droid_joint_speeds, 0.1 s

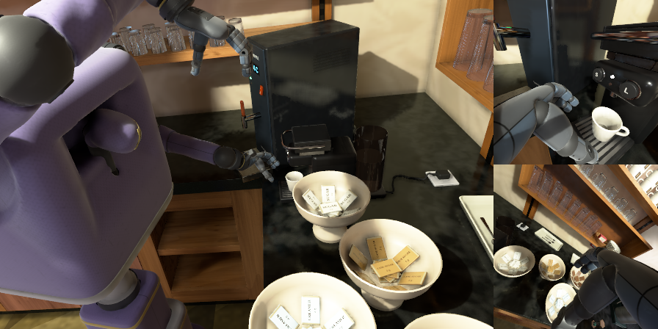R joints 119 1 -81 89 -98 99 -94, 407 71 1518, 0 0 -100, 100 0 0, 83, tips 17 -11 104, 26 92 107, 7 92 107. L joints -13 27 -6 95 -29 -56 136, 397 470 1003, 68 0 -73, 0 -100 0, 73, tips 17 4 106, 26 -84 107, 7 -84 107. Torso joints 628. Camera 626 -542 1728, -25 80 -55, 97 23 -11

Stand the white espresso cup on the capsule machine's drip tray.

[0.00, 0.00, 0.00, -0.01, 0.00, 0.00, 0.00, 0.00, 0.000, 0.000, 0.000, 0.000, 0.000, 0.000, 0.000, 0.000, 0.000, -0.25, -0.01, 0.07, 0.34, -0.02, -0.13, -0.02, 0.12, 0.000, 0.000, 0.000, 0.000, 0.000, 0.000, 0.000, 0.000, 0.000, 0.000]
